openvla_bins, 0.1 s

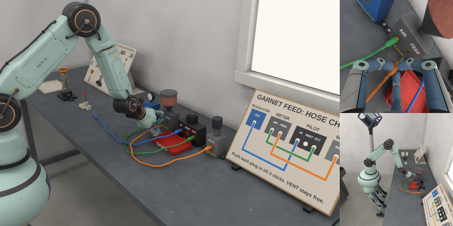R -52 58 1412, 46 37 81, 85 8 -52, 11, tips 0 -15 132, 11 5 132, -12 7 132. Base. Camera 1533, 0 -91 -42

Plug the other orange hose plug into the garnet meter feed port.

129 128 129 128 128 128 0 128 128 128 128 128 128 128 128 128 128 128 128
